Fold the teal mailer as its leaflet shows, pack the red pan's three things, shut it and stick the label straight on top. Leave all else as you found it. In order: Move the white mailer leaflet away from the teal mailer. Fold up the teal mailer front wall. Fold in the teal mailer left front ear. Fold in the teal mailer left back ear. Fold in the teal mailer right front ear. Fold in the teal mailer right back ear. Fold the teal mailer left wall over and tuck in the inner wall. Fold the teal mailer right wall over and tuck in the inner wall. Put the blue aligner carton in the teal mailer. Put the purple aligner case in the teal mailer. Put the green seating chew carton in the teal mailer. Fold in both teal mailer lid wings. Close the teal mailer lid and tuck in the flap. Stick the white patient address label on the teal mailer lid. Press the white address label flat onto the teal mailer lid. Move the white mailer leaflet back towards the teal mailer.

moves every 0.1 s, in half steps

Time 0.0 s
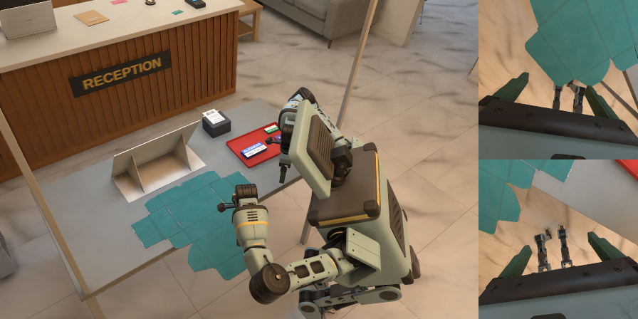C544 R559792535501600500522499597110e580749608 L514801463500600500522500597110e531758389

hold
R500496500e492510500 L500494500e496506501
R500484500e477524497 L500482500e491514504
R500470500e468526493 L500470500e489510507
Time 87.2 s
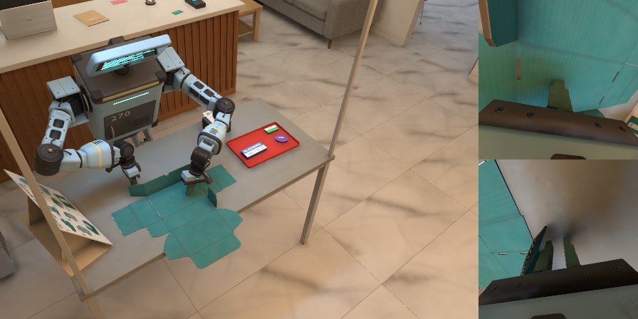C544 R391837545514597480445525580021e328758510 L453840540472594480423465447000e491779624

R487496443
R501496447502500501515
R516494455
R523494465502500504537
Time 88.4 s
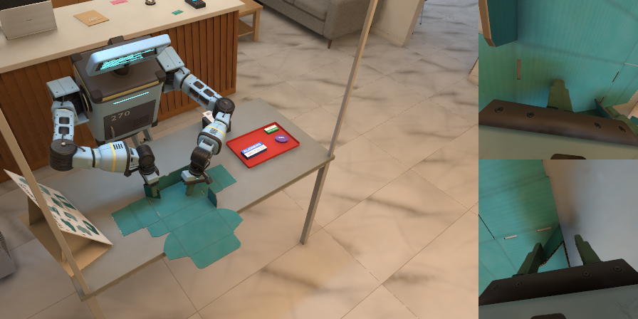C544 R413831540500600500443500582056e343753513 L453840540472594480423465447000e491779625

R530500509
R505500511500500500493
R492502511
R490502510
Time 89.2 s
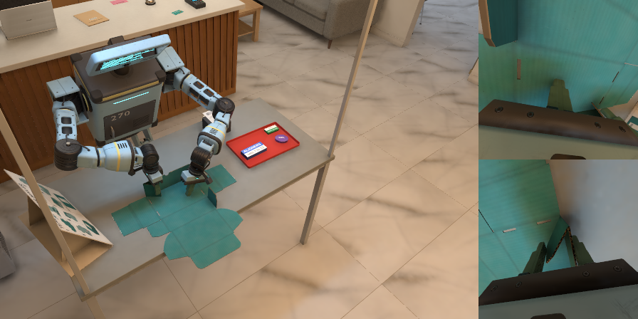C544 R416830540500600500443500582049e347754514 L453840540472594480423465447000e491779625

R516502475
R514496478500500500522
R509460487e502470501
R507424490500498500500
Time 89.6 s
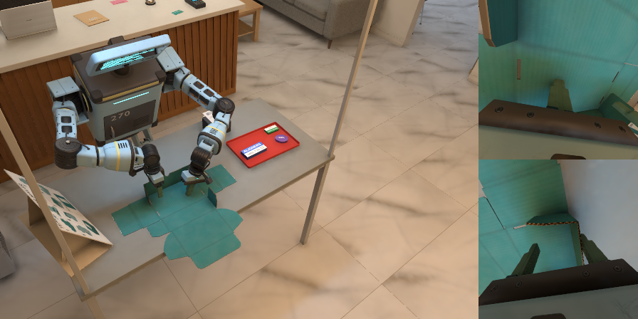C544 R419824536500600500443500582076e347752514 L453840540472594480423465447000e491779625

R504414484500488500500
R501430471500476500500
R502460450500454500500
R502486432500434500497
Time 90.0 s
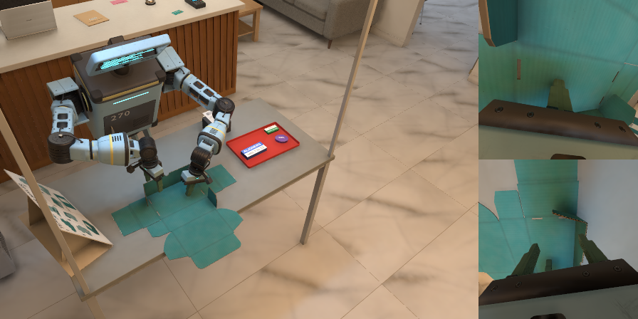C544 R419812529501600500423501564075e344745513 L453840540472594479423465447000e491779625

R502498425500424497500
R503500424500422497500
R502502422498424499500
R501502424500424497500
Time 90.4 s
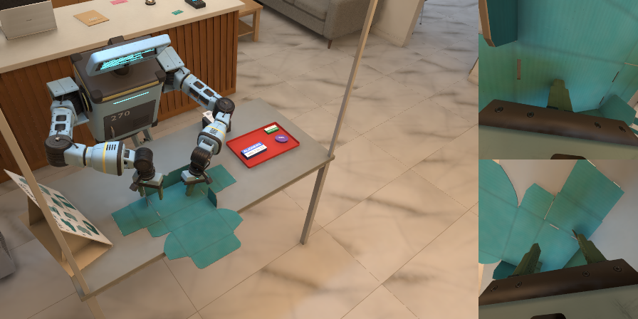C544 R419812512503600501401503513073e341748512 L453840540472594480423465447000e491779625

R501500424500422497500
R502502425498422499497e506504502
R503508431498422499500
R504520439498428496500
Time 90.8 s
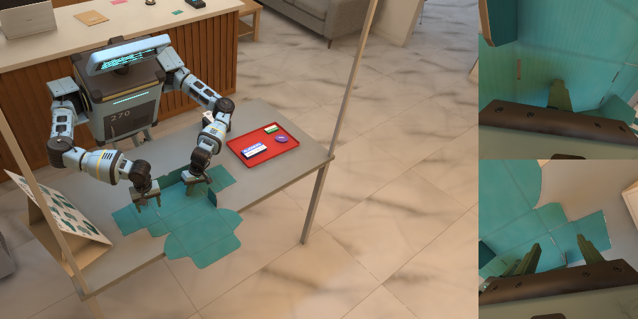C544 R419812497504600503410505456070e342750513 L453840540472594479423465447000e491779625

R503544455500452497500
R504564474498480499500
R505582489
R505588496
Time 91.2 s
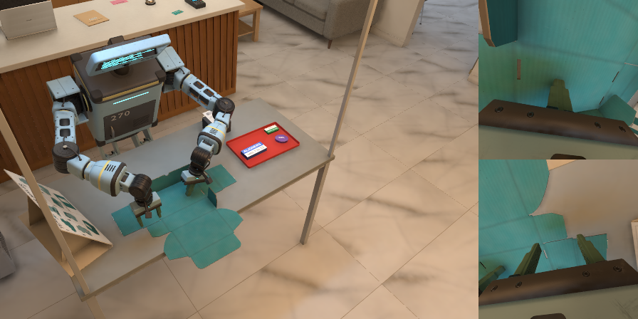C544 R420824493505600503418506443070e345757513 L453840540472594480423465447000e491779625

R503560500
R501522498500500500500
hold
hold
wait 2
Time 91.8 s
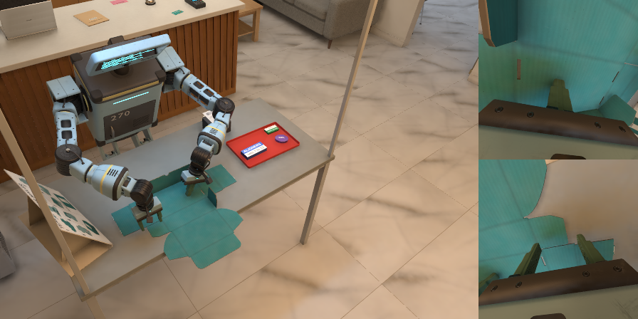C544 R420832493505600503418506443070e346761514 L453840540472594479423465447000e491779625

R507524497
R511542498
R513542502
R513528502500498500500
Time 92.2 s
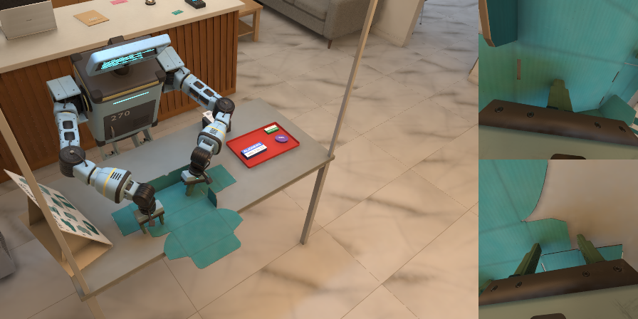C544 R422838493505600503418506444070e348765515 L453840540472594480423465447000e491779625

R512516504
R512506504
R516506509500500500500
R517504510
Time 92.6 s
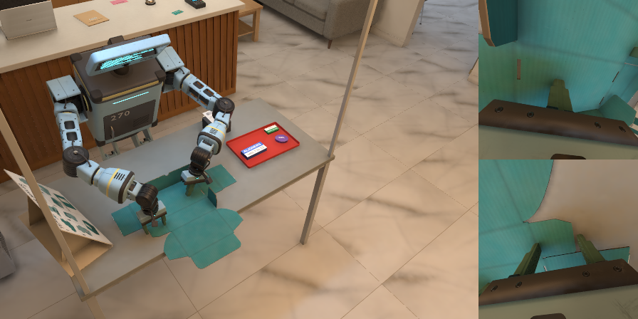C544 R424839494504600502418504443071e351766516 L453840540472594480423465447000e491779625

R513498507
R509490504
R511474505
R514462508
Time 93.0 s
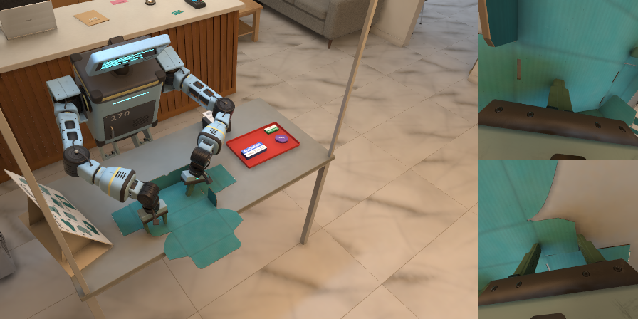C544 R425837495503600502418504443071e351764516 L453840540472594480423466447000e491779625

R521458512
R525462516
R532464521501500496500
R537470524499500494500
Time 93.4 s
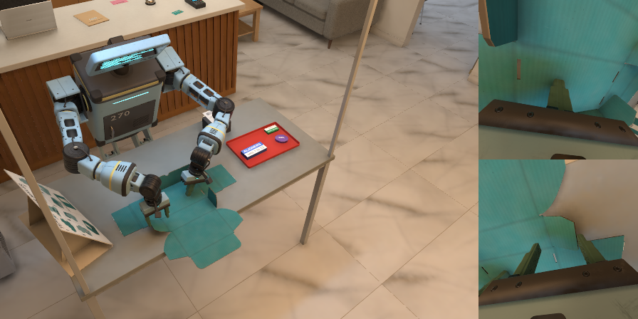C544 R428828497503600502418504443071e353760516 L453840540472594480423466447000e491779625

R542476528497498493500
R545484530499498492500
R547494531501500488500e515492506
R548506530502500487493
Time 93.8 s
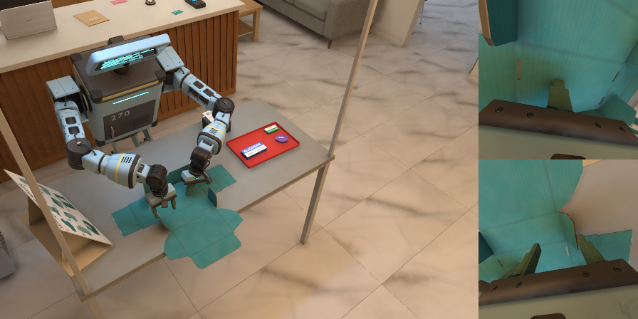C544 R436822502507600499418505443071e357756518 L453840540472594479423465447000e491779625

R548524530502498487500
R544526527502498487493
R535536523501500491500
R525548513500500497493
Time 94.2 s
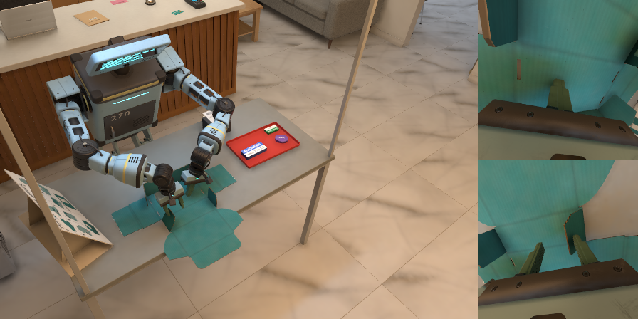C544 R444826508515599500419512442057e361760520 L453840540472594479423465447000e491779625

R515552506498500503500
R504544501496500505493 L499524502504500498500
R490504490500502507500 L499524502504498488500
R477464481503502510493 L499524502505498479500
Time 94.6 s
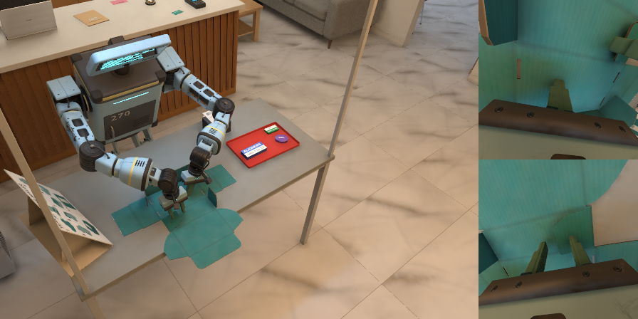C544 R445834509511599499419508443043e365763523 L453840540475595480422468446000e491778624

R465454470503500510500 L499524502506498475500e489486475
R456470466503500510496 L499524502507498473500
R464490457503500510500 L499524502505496472500
R480504453501500508500 L499524502506496475500
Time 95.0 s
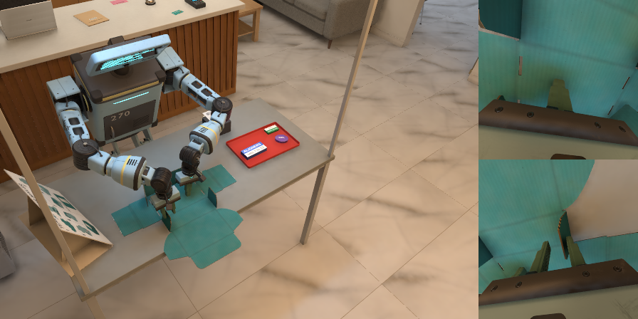C544 R437827502504600500418504443032e361759520 L453840540495598483418486444000e489774618

R490514453500500507500 L500524503504498484500
R494514454498500506500
R497510470499500504500
R501504488499500502497
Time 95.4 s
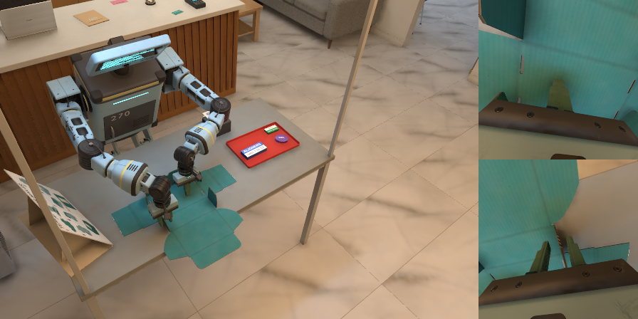C544 R435829494500600500418500443032e365761523 L453840540503599484418493443000e487773616

hold
hold
R501502498
hold
hold
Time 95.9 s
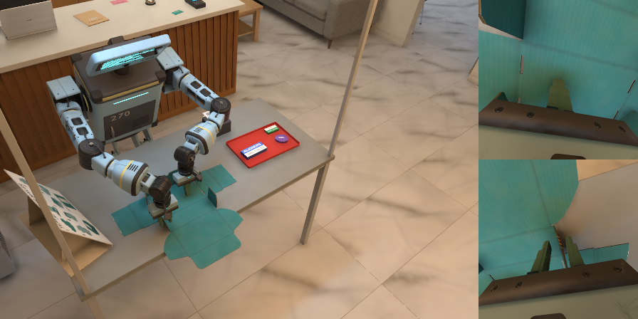C544 R435829494500600500418500443029e365761523 L453840540503599484418493443000e487773616

R501502498500500500497 L494512501
R501502498502500501497 L491500499502500501526
R501502498502500501497 L491496499503500500500
R500500500500500500500 L499498502504500495540
